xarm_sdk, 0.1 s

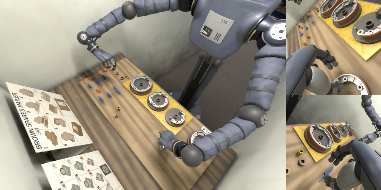R 524 -369 144, 1 24 -97, -44 87 21, 31, tips 15 24 124, 23 69 125, 6 70 126, -10 40 66, -22 39 59. L 570 198 86, 0 0 -100, 18 98 -1, 36, tips 15 -21 125, 23 -72 125, 6 -73 126, -10 -40 66, -22 -39 60. Base. Camera 806 239 800, -39 -40 -83, -75 66 3
right.set_servo_cartesian([524.1, -369.0, 144.5, 168.0, 6.6, -154.4])
right.set_gripper_position(276)
right.move_thumb(14.6, 23.5, 124.0)
right.move_index(23.4, 69.2, 125.2)
right.move_middle(6.2, 70.0, 125.9)
right.move_ring(-10.0, 40.1, 65.9)
right.move_little(-21.5, 38.9, 59.4)
left.set_servo_cartesian([570.5, 197.5, 85.7, -179.7, -0.1, 169.6])
left.set_gripper_position(319)
left.move_thumb(15.4, -21.1, 124.6)
left.move_index(23.4, -71.7, 125.5)
left.move_middle(6.4, -72.6, 125.7)
left.move_ring(-9.7, -40.3, 65.6)
left.move_little(-21.6, -39.0, 59.5)
base.move(0.0, 0.0, 0.0)

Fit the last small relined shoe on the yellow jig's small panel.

right.set_servo_cartesian([524.0, -369.0, 144.4, 167.9, 6.6, -154.4])
right.move_thumb(14.7, 23.0, 124.0)
right.move_index(23.4, 69.1, 125.3)
right.move_middle(6.2, 70.1, 125.8)
right.move_ring(-10.1, 40.2, 65.6)
right.move_little(-20.8, 38.8, 59.0)
left.set_servo_cartesian([570.7, 197.4, 82.1, -180.0, 0.2, 159.3])
left.set_gripper_position(323)
left.move_thumb(15.6, -20.5, 124.6)
left.move_index(23.3, -71.7, 125.4)
left.move_middle(6.4, -72.7, 125.6)
left.move_ring(-9.8, -40.2, 65.6)
left.move_little(-21.0, -38.9, 59.5)
